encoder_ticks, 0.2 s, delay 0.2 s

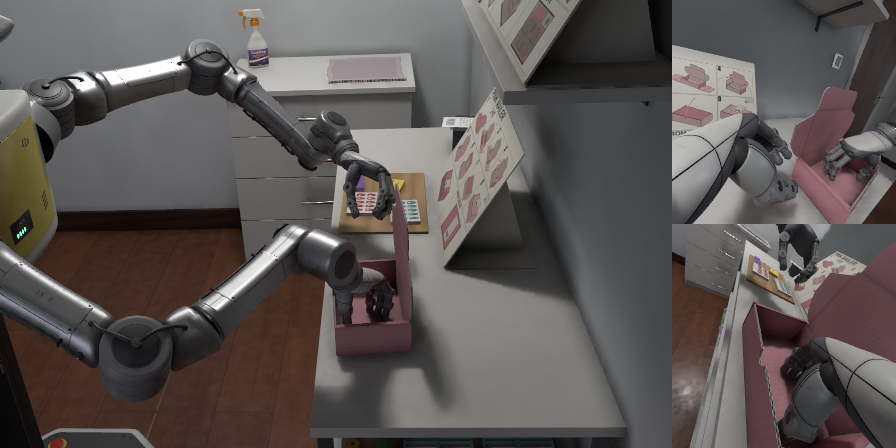R joints 56 28 -48 83 63 -63 -5, 732 -32 818, 1 0 -100, 53 85 1, 74, tips 11 6 134, 25 96 135, 7 95 135, -11 97 132. L joints 74 65 -100 82 18 23 123, 741 205 928, -8 -75 -65, -97 22 -14, 30, tips 15 -27 134, 25 -74 135, 6 -74 135, -12 -74 131. Torso joints 655. Base. Camera 786 -1175 1659, -7 87 -48, 100 5 -5
2685,2371,1503,2998,2763,1331,1987,74,11,6,134,25,96,135,7,95,135,-11,97,132,2885,2786,915,2983,2249,2305,3449,30,15,-27,134,25,-74,135,6,-74,135,-12,-74,131,655,0,0,2048

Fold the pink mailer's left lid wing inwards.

2680,2367,1499,2986,2765,1337,1982,78,12,6,134,25,96,135,6,104,136,-11,97,132,2822,2772,1003,2997,2339,2189,3495,30,15,-27,134,25,-74,135,6,-75,135,-12,-74,131,654,0,0,2048
